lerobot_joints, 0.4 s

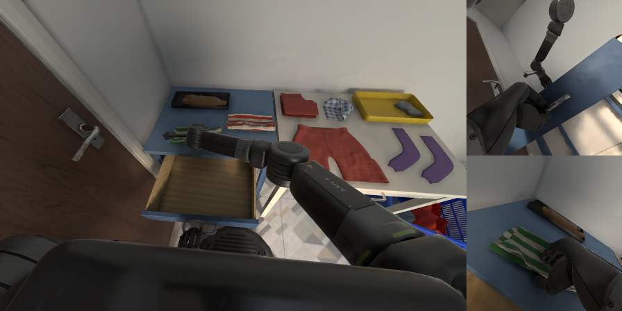R joints 64 -16 -91 51 20 -55 83, 531 228 788, 11 19 -97, 98 14 14, 35, tips 15 22 124, 21 71 125, 4 72 125, -13 70 122, -27 72 110. L joints -32 25 -50 82 -132 -82 140, 151 152 690, 89 1 -45, -45 0 -89, 0, tips 15 -41 124, 20 -52 125, 4 -50 125, -13 -53 122, -28 -54 109. Torso joints 296. Base. Head 5 55. Camera 81 8 1373, 54 5 -84, 9 -100 0
{"right_j1.pos": 63.6, "right_j2.pos": -16.5, "right_j3.pos": -90.6, "right_j4.pos": 51.0, "right_j5.pos": 20.2, "right_j6.pos": -54.9, "right_j7.pos": 83.2, "right_grip.pos": 36, "right_thumb_x.pos": 15.2, "right_thumb_y.pos": 22.3, "right_thumb_z.pos": 124.0, "right_index_x.pos": 21.1, "right_index_y.pos": 71.4, "right_index_z.pos": 125.0, "right_middle_x.pos": 4.2, "right_middle_y.pos": 72.3, "right_middle_z.pos": 125.1, "right_ring_x.pos": -12.8, "right_ring_y.pos": 69.9, "right_ring_z.pos": 121.5, "right_little_x.pos": -27.5, "right_little_y.pos": 71.9, "right_little_z.pos": 109.6, "left_j1.pos": -32.5, "left_j2.pos": 24.6, "left_j3.pos": -50.0, "left_j4.pos": 82.0, "left_j5.pos": -132.1, "left_j6.pos": -82.2, "left_j7.pos": 139.6, "left_grip.pos": 0, "left_thumb_x.pos": 15.2, "left_thumb_y.pos": -40.9, "left_thumb_z.pos": 123.5, "left_index_x.pos": 20.4, "left_index_y.pos": -52.1, "left_index_z.pos": 125.4, "left_middle_x.pos": 3.8, "left_middle_y.pos": -50.3, "left_middle_z.pos": 124.6, "left_ring_x.pos": -13.0, "left_ring_y.pos": -52.6, "left_ring_z.pos": 121.7, "left_little_x.pos": -27.8, "left_little_y.pos": -53.6, "left_little_z.pos": 108.9, "t1.pos": 296.0, "forward.pos": 0.0, "left.pos": 0.0, "turn_left.pos": 0.0, "pan.pos": 5.0, "tilt.pos": 54.9}

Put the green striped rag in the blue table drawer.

{"right_j1.pos": 63.5, "right_j2.pos": -17.1, "right_j3.pos": -90.6, "right_j4.pos": 49.5, "right_j5.pos": 20.1, "right_j6.pos": -54.1, "right_j7.pos": 83.0, "right_grip.pos": 0, "right_thumb_x.pos": 18.0, "right_thumb_y.pos": 53.0, "right_thumb_z.pos": 115.0, "right_index_x.pos": 20.8, "right_index_y.pos": 54.0, "right_index_z.pos": 120.9, "right_middle_x.pos": 4.2, "right_middle_y.pos": 61.0, "right_middle_z.pos": 122.1, "right_ring_x.pos": -12.8, "right_ring_y.pos": 63.6, "right_ring_z.pos": 121.5, "right_little_x.pos": -27.5, "right_little_y.pos": 64.8, "right_little_z.pos": 109.5, "left_j1.pos": -32.9, "left_j2.pos": 24.6, "left_j3.pos": -50.3, "left_j4.pos": 82.0, "left_j5.pos": -132.1, "left_j6.pos": -82.9, "left_j7.pos": 140.3, "left_grip.pos": 0, "left_thumb_x.pos": 18.0, "left_thumb_y.pos": -69.8, "left_thumb_z.pos": 109.4, "left_index_x.pos": 19.6, "left_index_y.pos": -37.0, "left_index_z.pos": 118.5, "left_middle_x.pos": 3.8, "left_middle_y.pos": -48.3, "left_middle_z.pos": 123.5, "left_ring_x.pos": -11.6, "left_ring_y.pos": -45.2, "left_ring_z.pos": 117.8, "left_little_x.pos": -26.8, "left_little_y.pos": -47.6, "left_little_z.pos": 106.9, "t1.pos": 296.0, "forward.pos": -0.1, "left.pos": 0.0, "turn_left.pos": 0.0, "pan.pos": 5.0, "tilt.pos": 54.8}
